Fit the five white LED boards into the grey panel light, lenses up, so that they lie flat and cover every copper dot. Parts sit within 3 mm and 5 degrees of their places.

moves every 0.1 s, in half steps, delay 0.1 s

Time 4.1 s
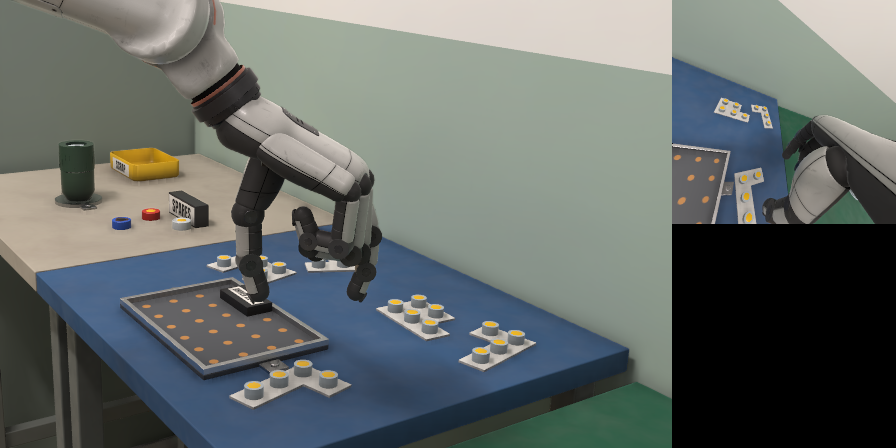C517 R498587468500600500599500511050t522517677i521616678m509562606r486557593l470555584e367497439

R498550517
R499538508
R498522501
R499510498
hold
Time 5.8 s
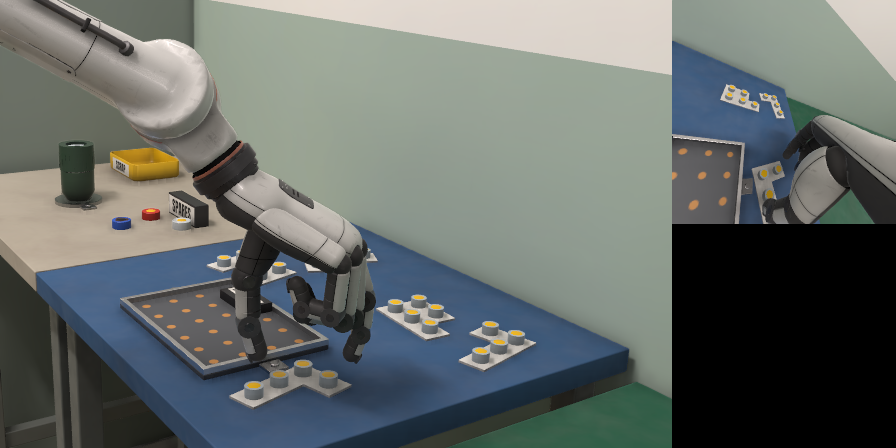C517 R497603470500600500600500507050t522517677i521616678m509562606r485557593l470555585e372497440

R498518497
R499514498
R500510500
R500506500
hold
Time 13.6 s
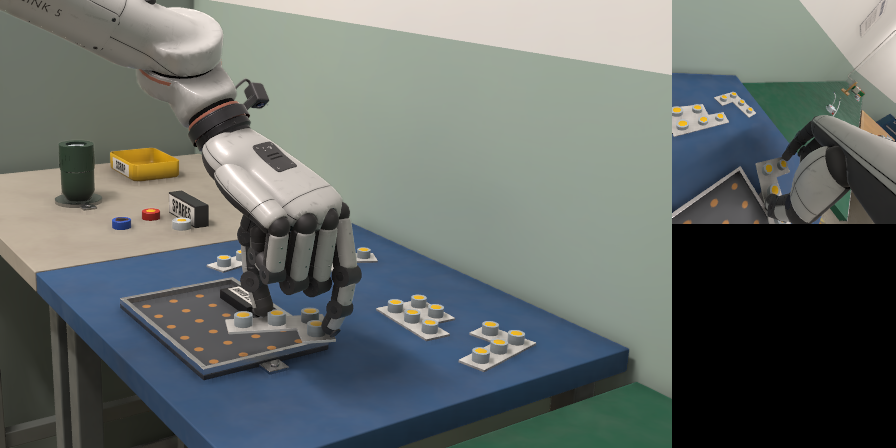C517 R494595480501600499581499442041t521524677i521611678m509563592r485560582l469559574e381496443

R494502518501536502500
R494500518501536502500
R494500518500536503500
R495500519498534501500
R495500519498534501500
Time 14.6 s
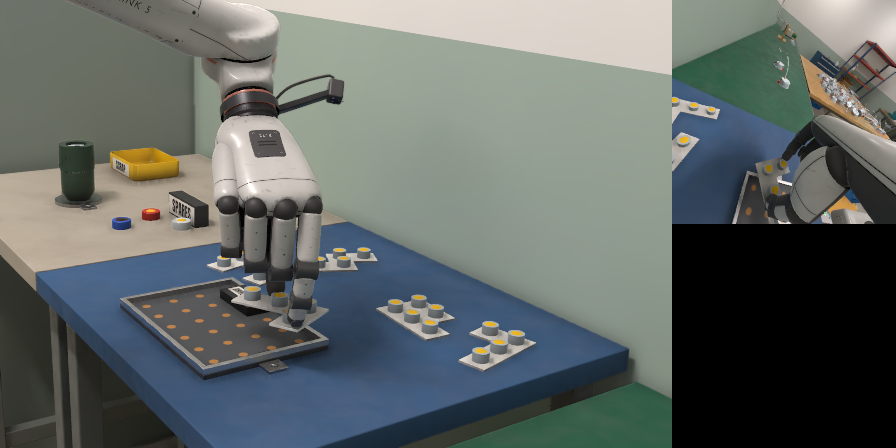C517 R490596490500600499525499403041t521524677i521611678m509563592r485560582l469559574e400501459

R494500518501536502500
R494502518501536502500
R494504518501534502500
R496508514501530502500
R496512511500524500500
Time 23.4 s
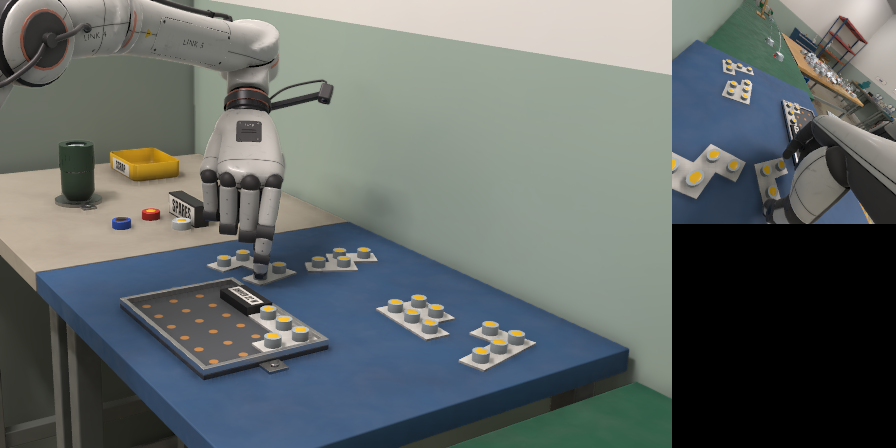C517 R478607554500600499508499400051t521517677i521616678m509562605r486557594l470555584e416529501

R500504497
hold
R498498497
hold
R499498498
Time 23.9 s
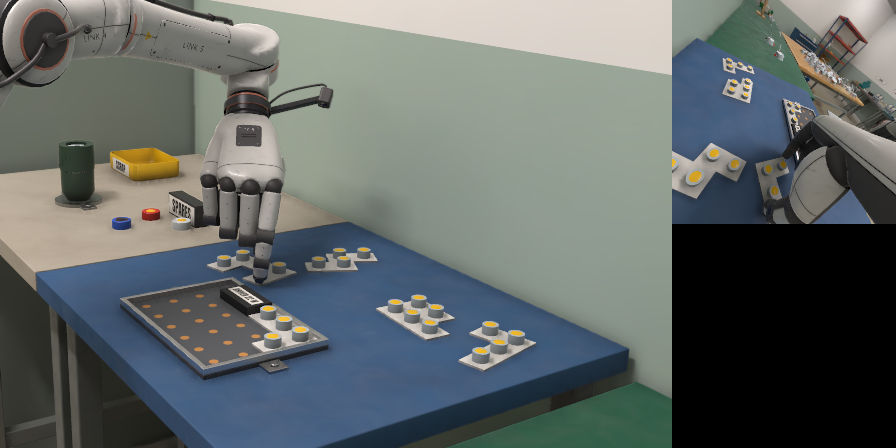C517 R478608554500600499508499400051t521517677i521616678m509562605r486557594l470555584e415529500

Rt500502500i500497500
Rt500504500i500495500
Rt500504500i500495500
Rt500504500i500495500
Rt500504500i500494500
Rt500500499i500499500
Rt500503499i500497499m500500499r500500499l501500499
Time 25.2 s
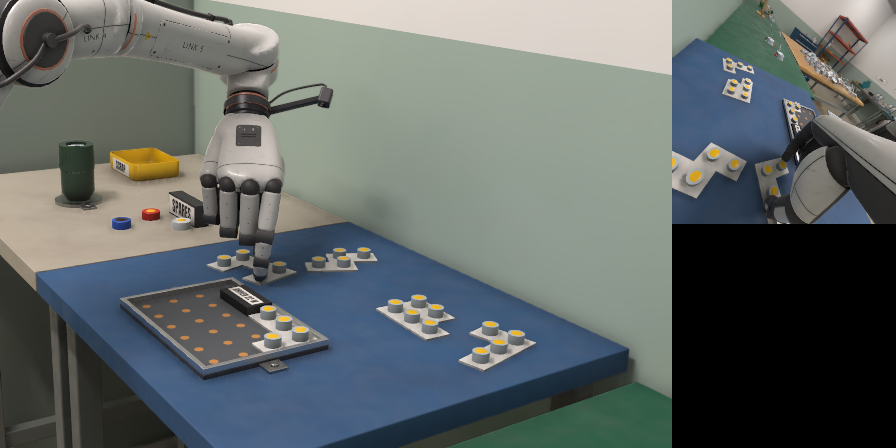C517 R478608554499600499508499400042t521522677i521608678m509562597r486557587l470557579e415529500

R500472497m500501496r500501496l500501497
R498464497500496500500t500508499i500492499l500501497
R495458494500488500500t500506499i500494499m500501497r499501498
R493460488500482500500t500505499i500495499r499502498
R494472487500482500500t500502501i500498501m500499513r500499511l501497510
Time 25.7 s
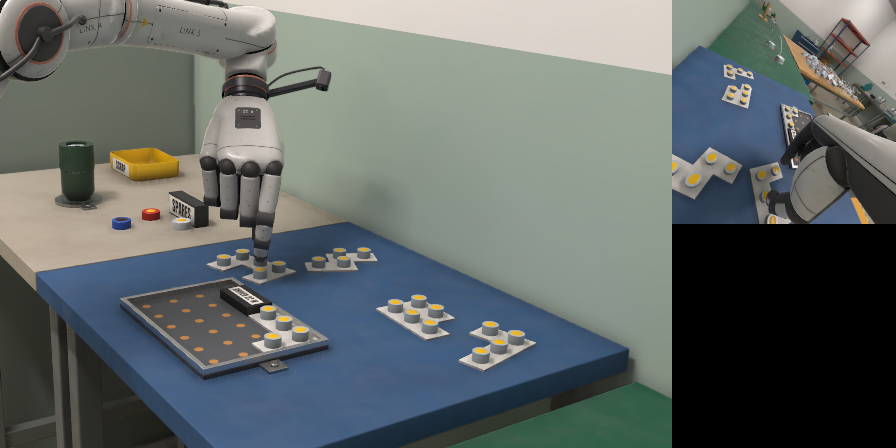C517 R477598553499600499516500401027t521532676i522598677m509563591r486559582l469559574e413525498

R497488492t500502501i499499501
R499498496500496500500t500502501i499498501
Rt500505500i500495500l500500502
Rt500505500i500494500
Rt500505500i500494500
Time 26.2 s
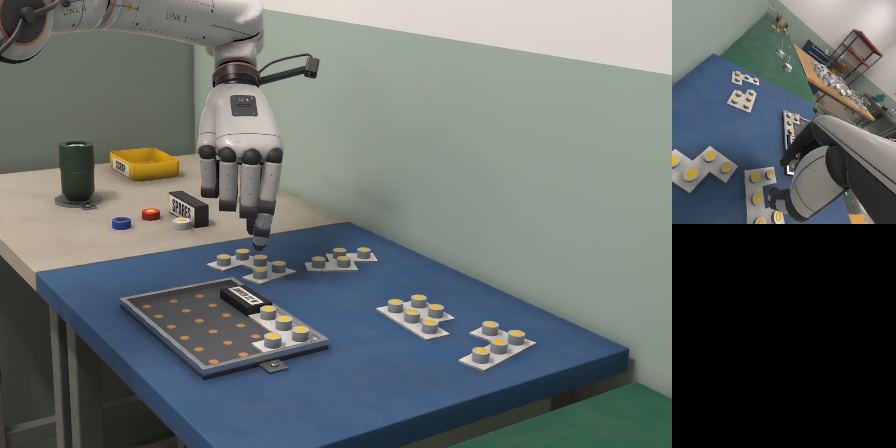C517 R477597553499600500521500402020t521536677i521594678m509561605r486557594l470555584e411522496

Rt500501500i500498500
Rt500494500i500509500
Rt500488500i500515500
Rt500484500i500519500
Rt500484500i500516500
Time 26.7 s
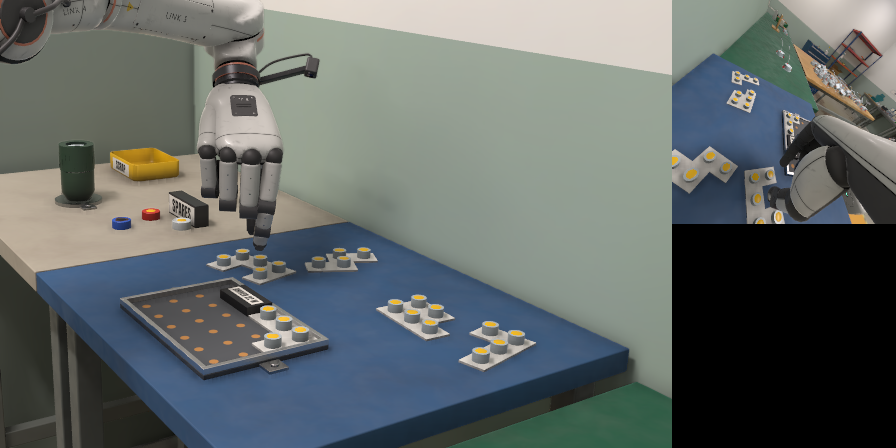C517 R477597553499600500521500402031t521530677i522603678m509562605r486557594l470555585e412522496

hold
hold
hold
hold
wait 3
R499494498500498500500t500498500i500503500
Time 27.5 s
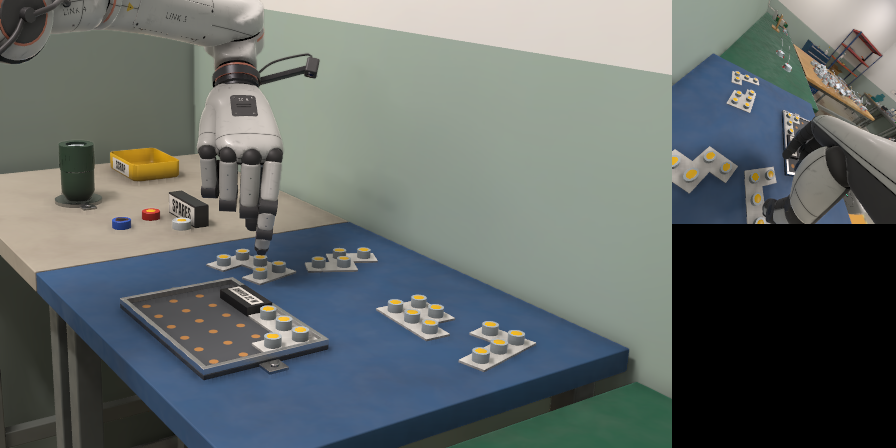C517 R477597553499600500521500402050t521517677i522615678m509562605r486557594l470555585e412522496

R499490498500494500500t500492500i500508500
R497492500500484500500t500487500i500513500
R498494501500476500500t500488500i500512500
R497496502502470499500
R497496502502466499500
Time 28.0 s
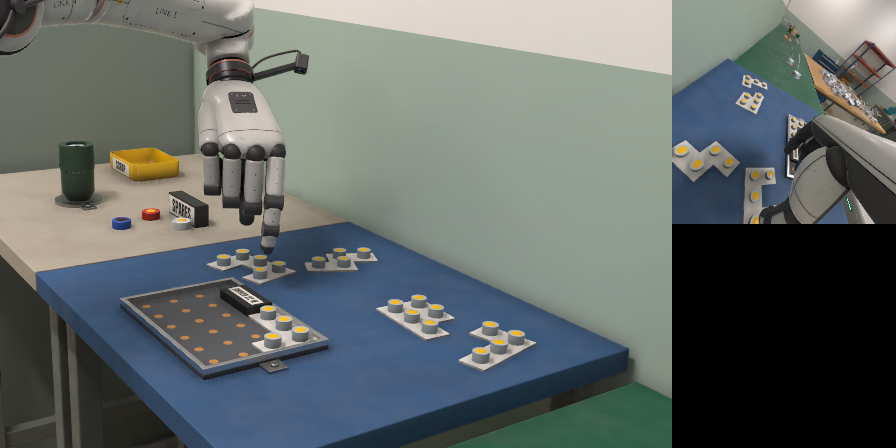C517 R477596553499600499537500407072t521503677i522630679m509562605r486557594l470555585e408519493

R495496504500464500500
R497496505499462498500
R497498505500462497500
R495498504502462499500
R497498502502462499500
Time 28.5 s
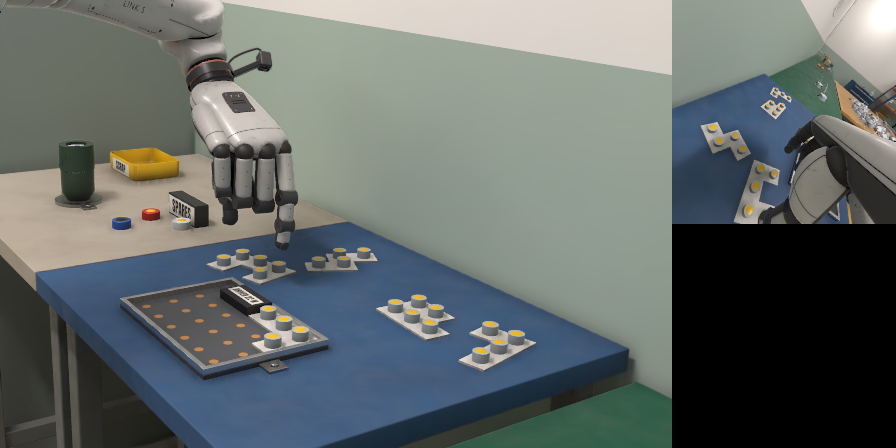C517 R476596555500600499567499426073t521502677i522631679m509562605r486557594l470555585e402512487

R497496502502462499500
R495496504502462499500
R495496504502462499500
R495500504502462499500
R497502502500464500500
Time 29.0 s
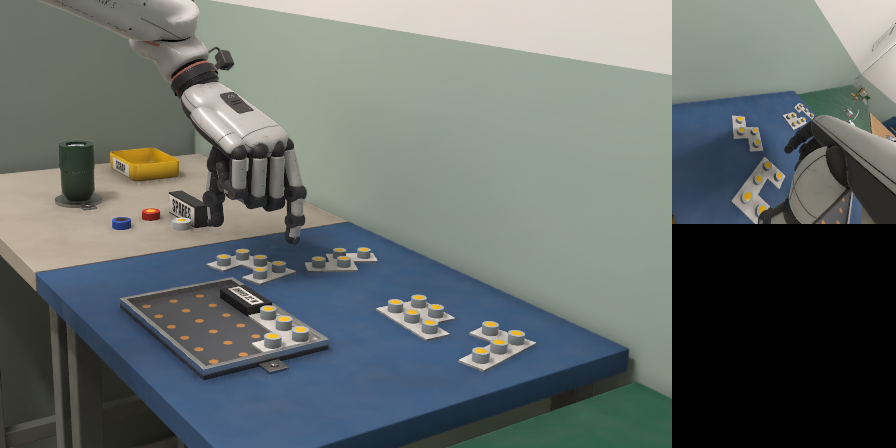C517 R475596557501600499589499455073t521502677i522631679m509562605r486557594l470555585e397506478

R497508502502468499500
R498514501502474499500
R497520500502482499500
R499522498502488499500
R499518498
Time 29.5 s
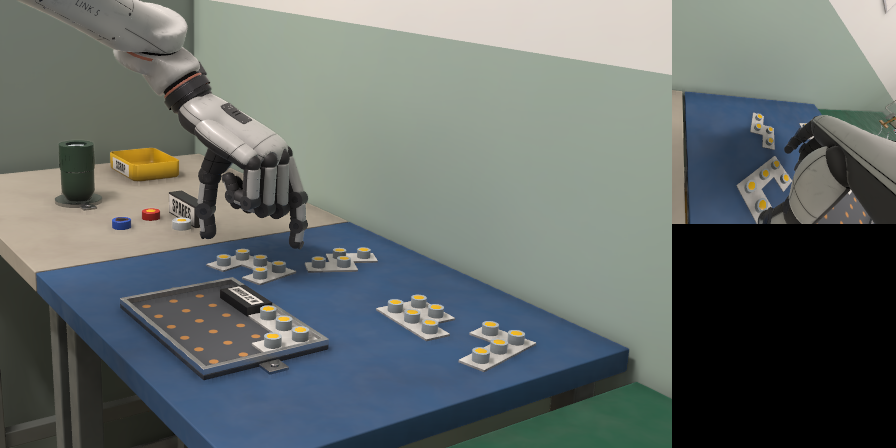C517 R475601558501600499597498476073t521502677i522631679m509562605r486557594l470555585e395504474

R500510497
R500502497500500500500
hold
R499498498
hold
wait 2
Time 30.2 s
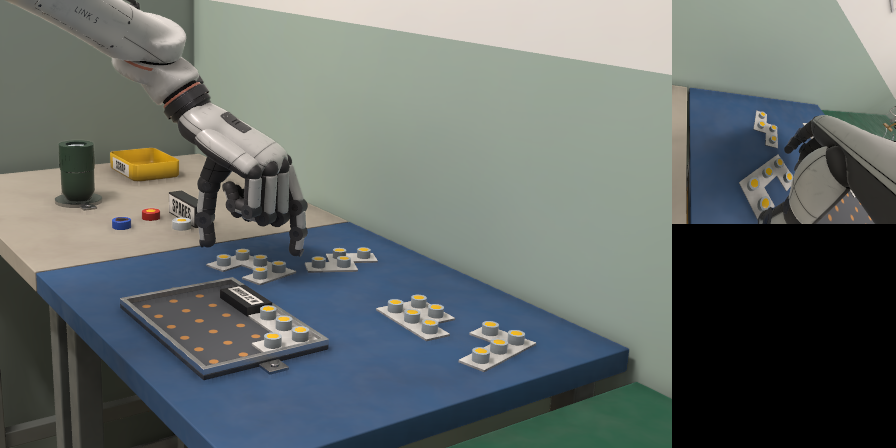C517 R475603558501600499597498477073t521502677i522631679m509562605r486557594l470555585e395504474

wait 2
R500502497
R499508498
R499514498
R499518498
R499516498
R499512498
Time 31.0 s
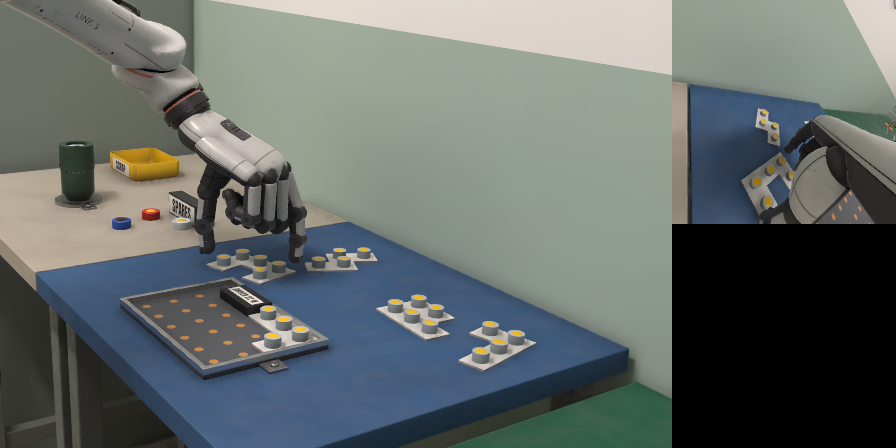C517 R475606558501600499597498477073t521502677i522631679m509562605r486557594l470555585e396505475

R500506497
R500504497
hold
hold
hold
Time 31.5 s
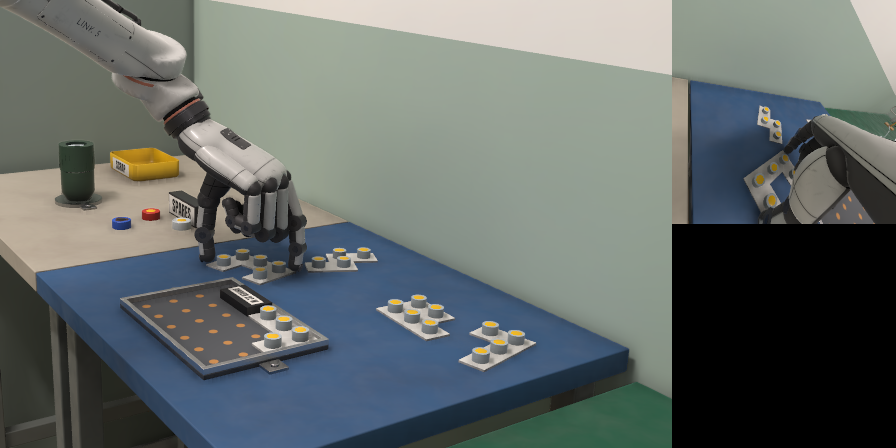C517 R475608558501600499597498477067t521506677i522628679m509562605r486557594l470555585e396505476

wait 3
Rt500505500i500497500
hold
hold
Rt500504500i500497500
Rt500504500
Rt500499500i500497500
Rt500502500i500499500r500500499
Rt500506500i500496500m500500496r500500496l501501497
Rm500499495l501501496
Rt500507500i500494500m500500495r500500496
R500494497m500500495r500500496l500500496
R500488497t500507500m500500496r500500496
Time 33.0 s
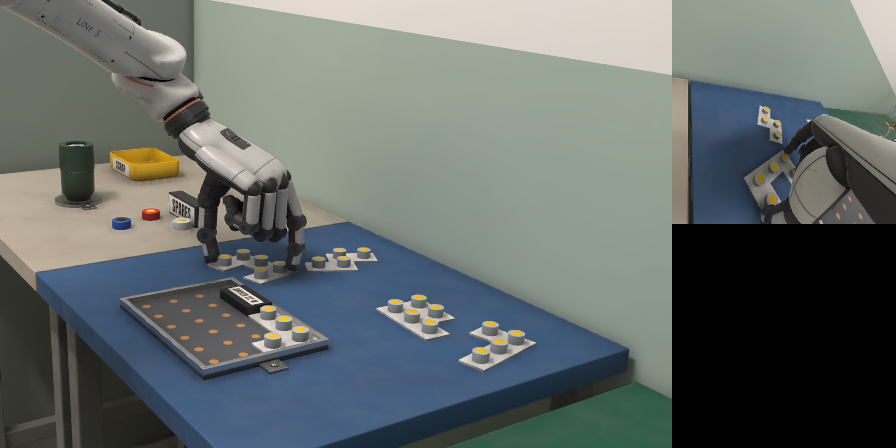C517 R475608558501600499597498477064t521509677i522626678m509561600r486557589l470556581e396505475

R499478498i500494500m500500496r500501496l500501497
R498466497m500500496r500501496l500501497
R498456494500492500500
R497456490500484500500m500501497r499501497l500501497
R493466482500476500500
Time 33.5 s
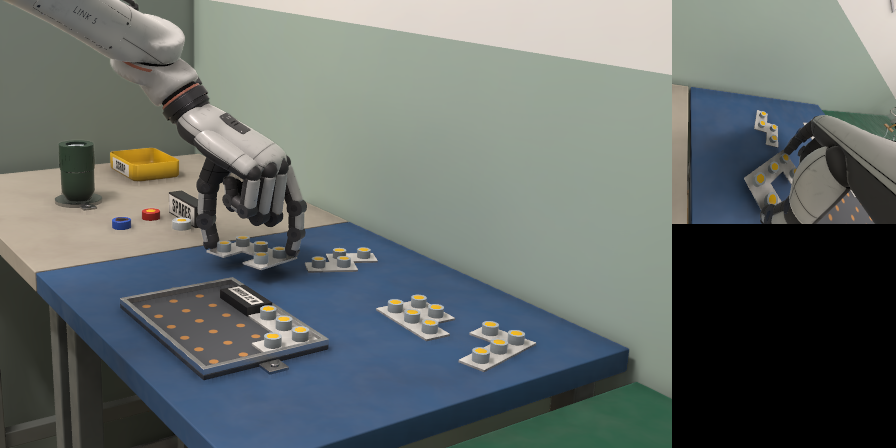C517 R474600558502600499598498481064t521509677i521627678m509562593r486558583l470557576e394503471

R493478478500470500500m500502499r499502499
R493486478501466502500
R491494476501464502500
R491496476502462499500
R491498476502462499500
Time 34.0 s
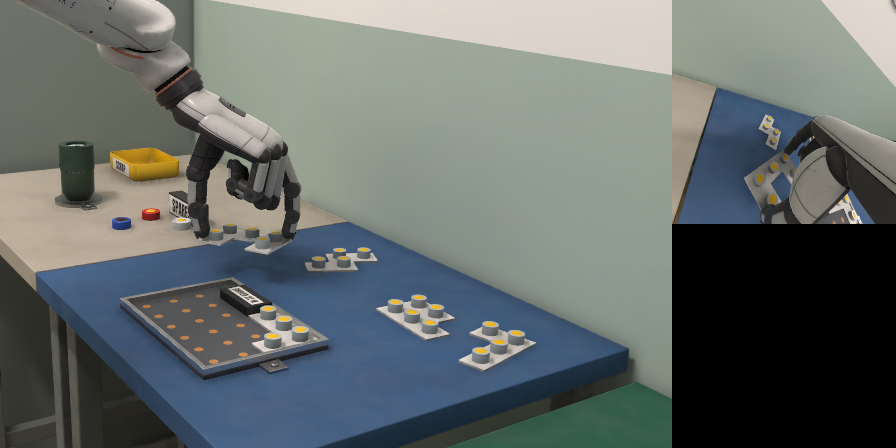C517 R472597553501600500599499511065t521509677i521627678m509564592r485560582l469558574e389498458

R490498475500462500500
R490498475500462500500
R491498476501462502500
R491498476501464502500
R493498478501466502500
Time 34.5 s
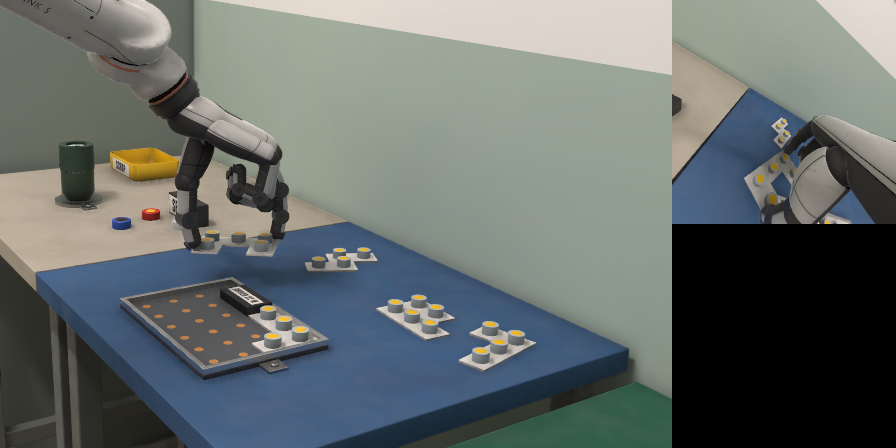C517 R470596547501600500589499546065t521509677i521627678m509564592r485560582l469558574e383497447

R492498481501468502500
R493498482501472502500
R493500482501474502500
R495498484500474500500
R493498485500476500500
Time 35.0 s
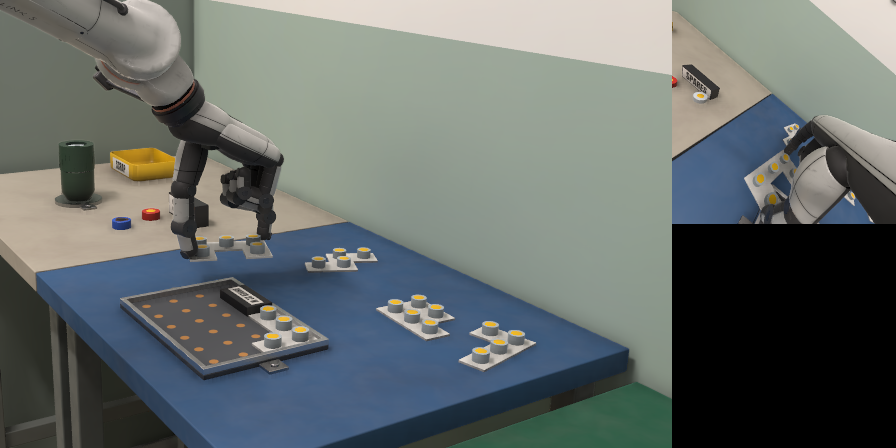C517 R468596542501600501572499569065t521509677i521627678m509564592r485560582l469558574e380496443

R493500485501476502500
R495500484501476502500
R495498484501474502500
R493498485500474500500
R493500485500474500500
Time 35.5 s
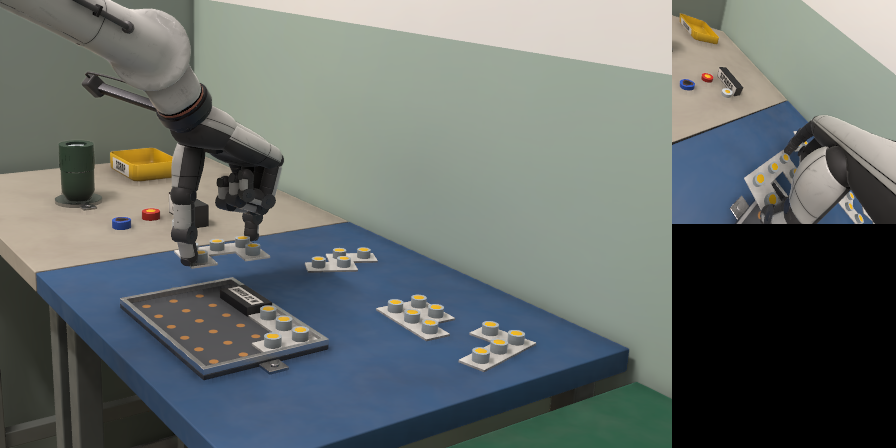C517 R466596538501600502554498584065t521509677i521627678m509564592r485560582l469558574e379496442

R493500482501470502500
R494498479501468502500
R492498481500466500500
R491498479500462500500
R491500476500462503500
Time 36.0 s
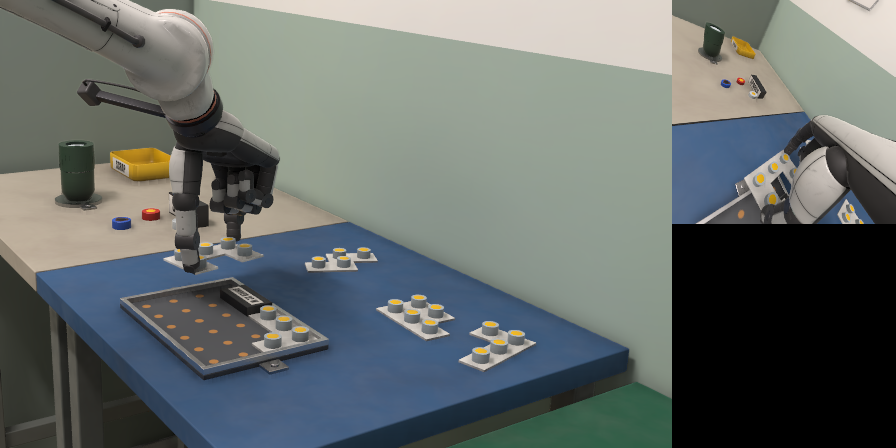C517 R464596534501600502528498596065t521509677i521627678m509564592r485560582l469558574e381496443

R493500475500462503500
R491500476498460501500
R491498476498460501500
R491500476498462501500
R491502476498462501500
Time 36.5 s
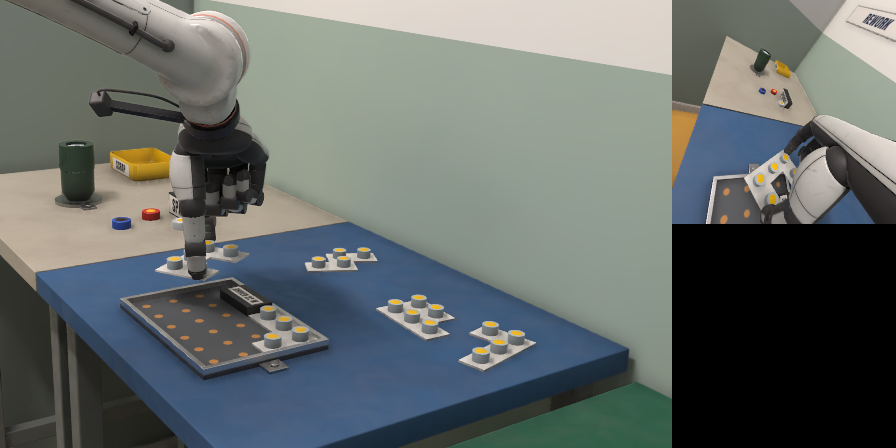C517 R462596527501600503488497599065t521509677i521627678m509564592r485560582l469558574e386497446

R491502476497460502500
R491500476497460502500
R493500475497462502500
R493500475497462502500
R491500476497460502500
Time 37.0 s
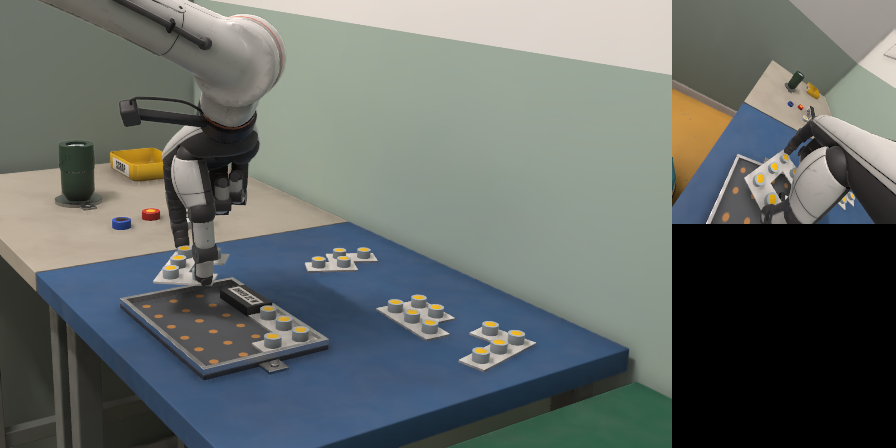C517 R460596522500600503456498590065t521509677i521627678m509564592r485560582l469558574e393498449

R490502475497460502500
R491502476497460502500
R491502476498462501500
R491502476497462502500
R491504476496464501500
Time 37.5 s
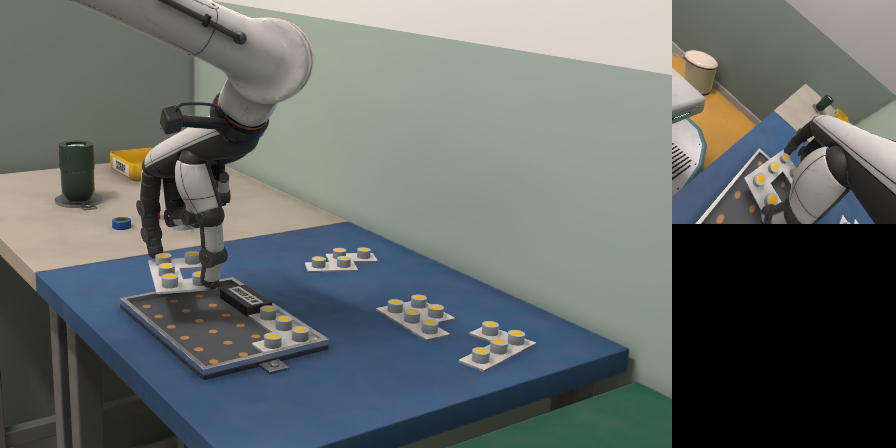C517 R457596516499600503427497568065t521509677i521627678m509564592r485560582l469558574e399499452

R492510481496468501500
R495514484497474502500
R496520488497482502500
R495520491497488500500
R498512494
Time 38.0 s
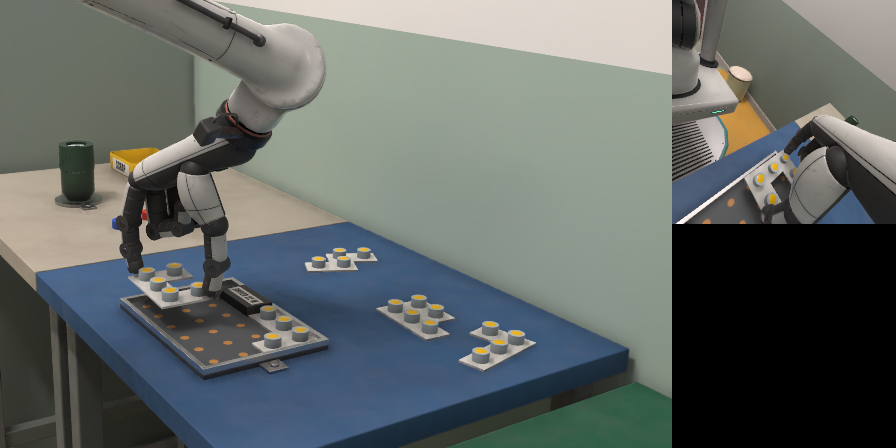C517 R456600513497600501413497549065t521509677i521627678m509564592r485560582l469558574e403501455

R499506496
hold
hold
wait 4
R502502499
R502506499
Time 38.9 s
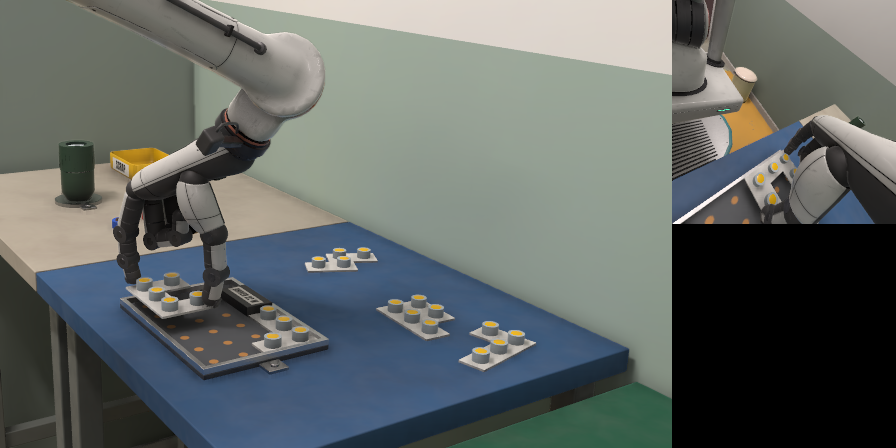C517 R455601512498600500412498548065t521509677i521627678m509564592r485560582l469558574e403501455

R503510500498500501500
R502512499
R502512499
R499510498
R496506498501502502500
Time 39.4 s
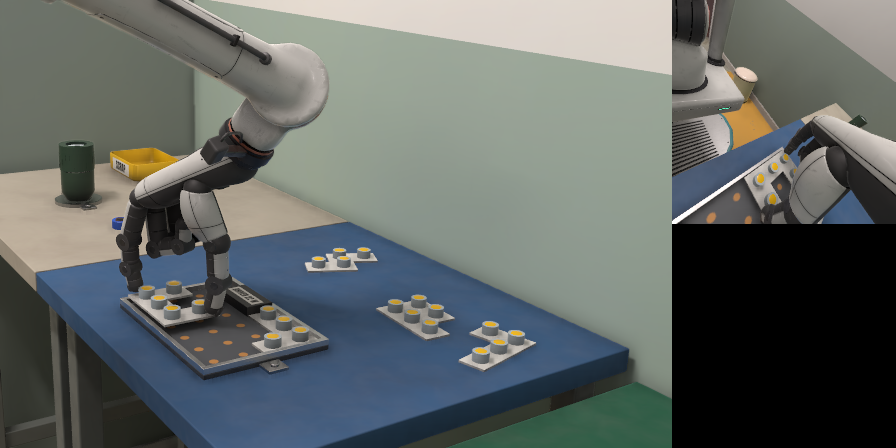C517 R456605512497600500412498548065t521509677i521627678m509564592r485560582l469558574e405501456

R494502499502502503500
R497500500502500503500
hold
R500500500500500503500
hold
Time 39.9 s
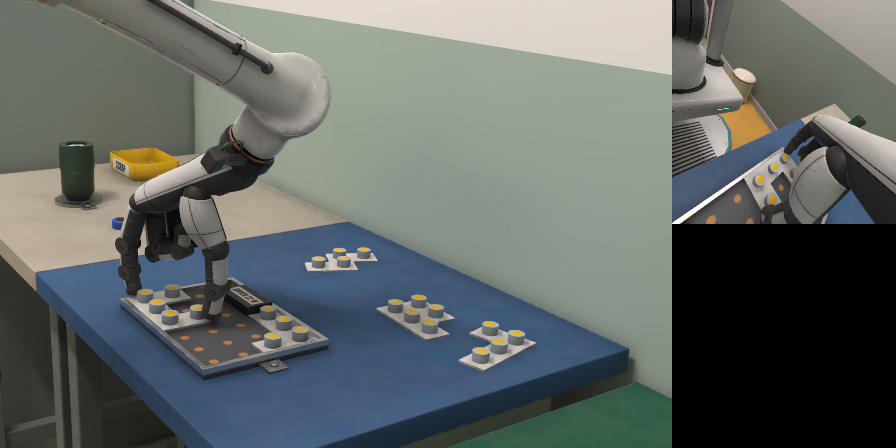C517 R455606512495600501412495548065t521509676i521626678m509564592r485560582l469558574e406502456

R499500498501500502500
hold
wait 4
Rt500503500i500497500
Rt500501500i500501500
Rt500499500
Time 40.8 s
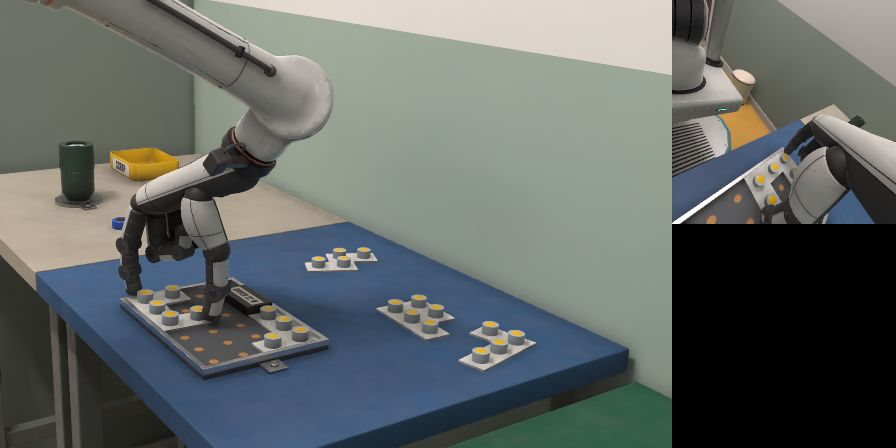C517 R455606512494600501413494548066t521508676i521626678m509564592r485560582l469558574e407502456

Rt500499500i500502500
Rt500498500i500502500
Rt500497500i500503500
Rt500495500i500503500m500499505r500498503l501498503
Rm500499508r501496505l501498505
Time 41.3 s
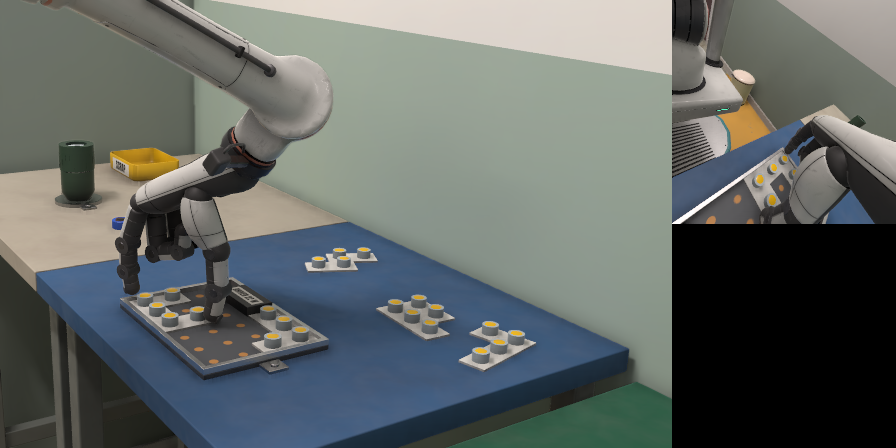C517 R455606512494600501413494548072t521503676i521631678m509563595r486558584l469557576e407502456

Rm500500508r500498509l500499504
Rm500499507l500500502
Rm500499505r500501505l500500502
Rm499499504r500500503l501500502
Rl501500502
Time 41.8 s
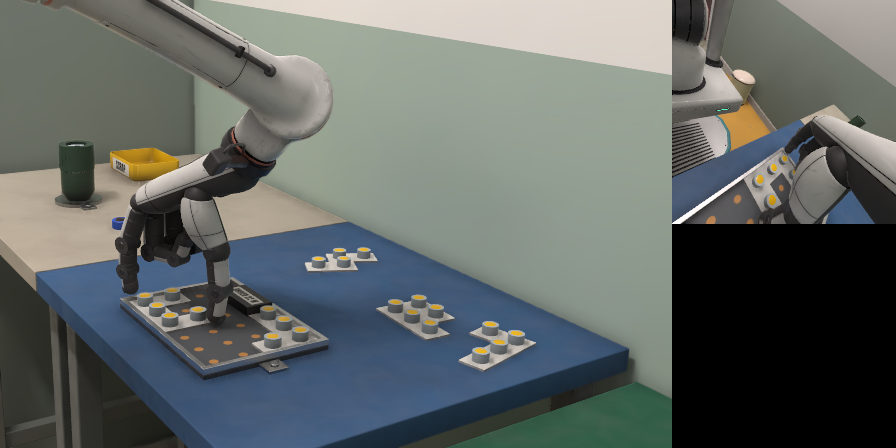C517 R455606512494600501413494548073t521502676i521631678m508562605r486557593l470556581e407502456

Rm500500501l500500502
R499492498r500500501l500500502
R499482498l500500503
R509468498500502500500
R525456496500508500500l501499502
R551456493500516500500
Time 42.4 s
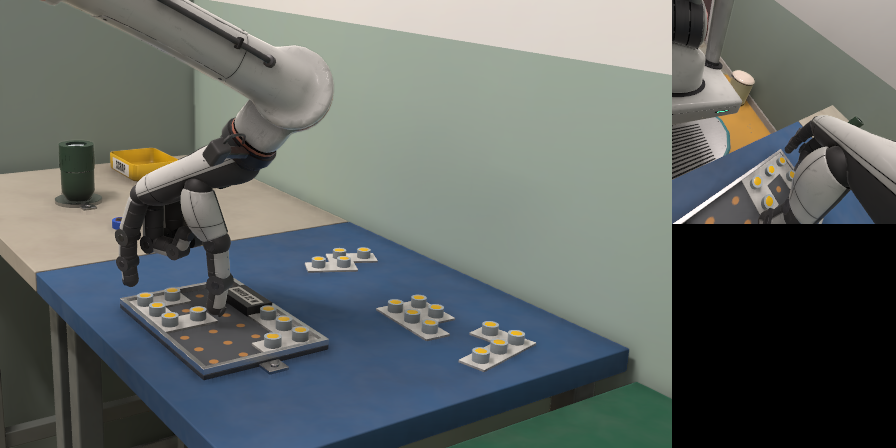C517 R457601512494600501413494549073t521502676i521631678m509562605r486557594l469556584e406502455

R579468490499524498500
R601486489499530498500
R608494488500532497500
R610500487500534497500
R607500486499534496500
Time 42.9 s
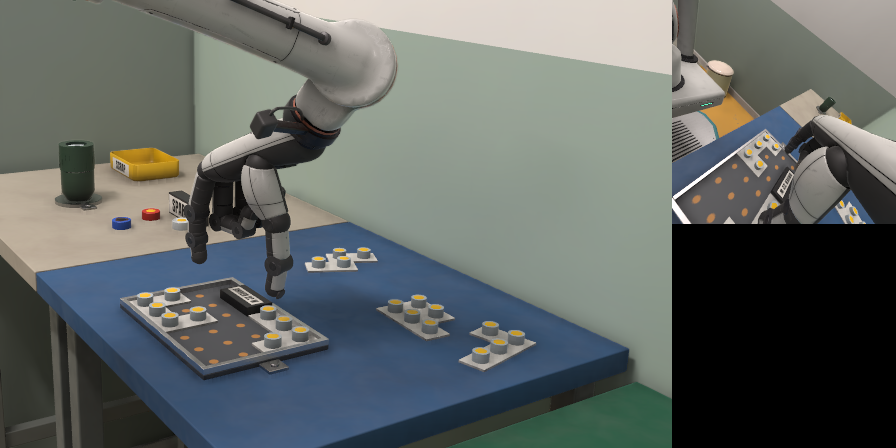C517 R481595510495600502428495569073t521502676i521631678m509562605r486557594l470555585e419507456

R608500488499534496500
R608498488501534494500
R608500488501534494500
R608500488501532494500
R608500488499532496500
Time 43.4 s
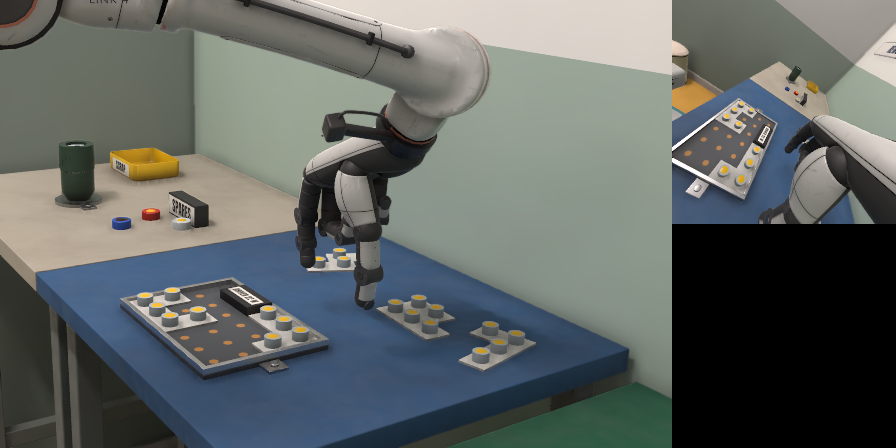C517 R510595506496600502453496588073t521502676i521631678m509562605r486557594l470555585e435517455

R608500488498534494500
R608500488499534493500
R608502491499534493500
R598508491501530494500
R585516491501526494500
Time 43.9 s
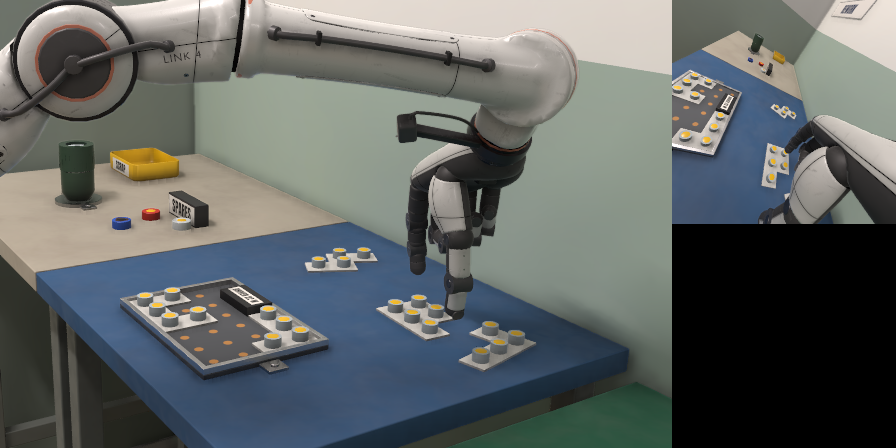C517 R539596503498600501482499598073t521502676i521631678m509562605r486557594l470555585e451534454

R563520493501520494500
R540524496499512496500
R522522498499506496500
R507514499
R500504500
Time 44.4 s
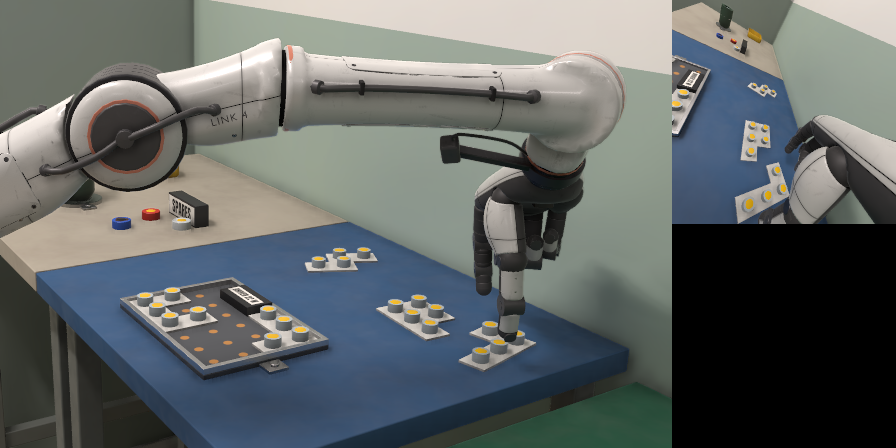C517 R551601502499600501495499600073t521502676i521631678m509562605r486557594l470555585e456542454

hold
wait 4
R498498501
hold
hold
hold
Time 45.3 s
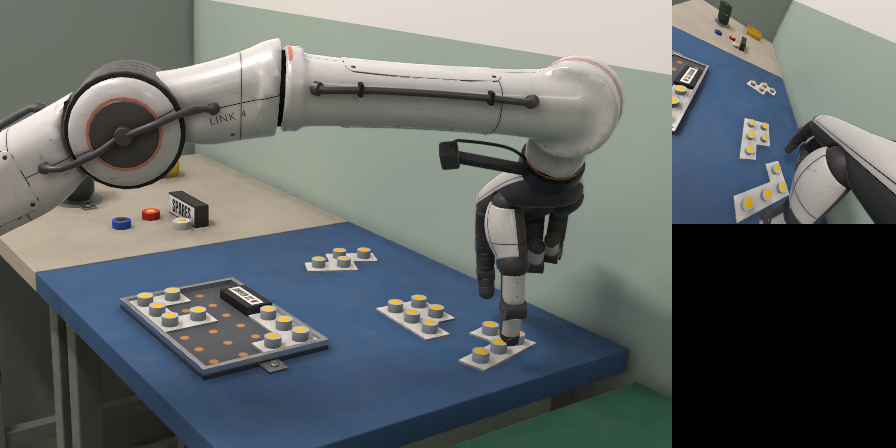C517 R552602502500600501495499600073t521502676i521631678m509562605r486557594l470555585e456542454

R497498500t500501500i500499500
Rt500505501i500495501m500500499r500501498l500500499
R497498500t500503500i500497500m500501500r500501500l501500500
Rt500502500i500498500l501500500
Rt500504500i500496500m500500498r500500498l500500498
Rt500501500i500499500m500499500r500499500l499500500
Rt500504500i500496500m500499499r500500499l500500499
Rt500499500i500501500m500500502r500500501l501500501
Rt500499500i500501500r500500501l501500501
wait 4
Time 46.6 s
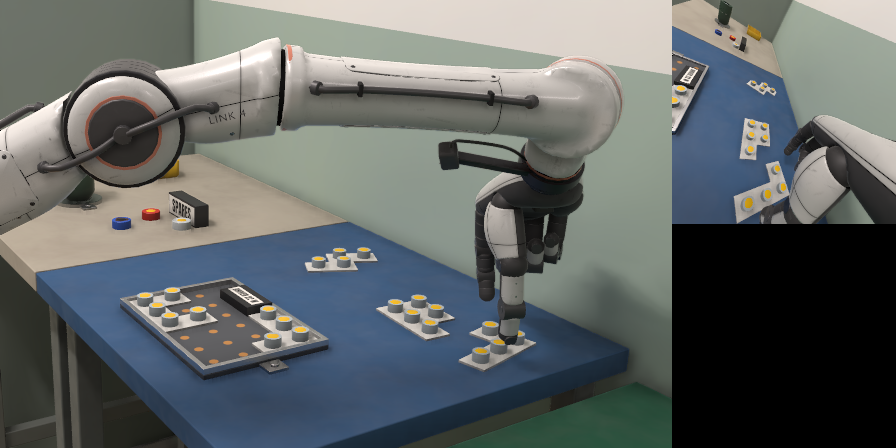C517 R552602502500600501495499600066t521507677i521626678m509562606r486557594l470555585e456542454

hold
R497504500t500505500i500495500
R499510498t500510500i500490500
R499516498t500503500i500497500m500500498r500500499l500500499
R498518497500502500500i500499500m500500499r499500500l500501500
R498518497t500503500i500497500l500500501
R499512498t500503500l501500500
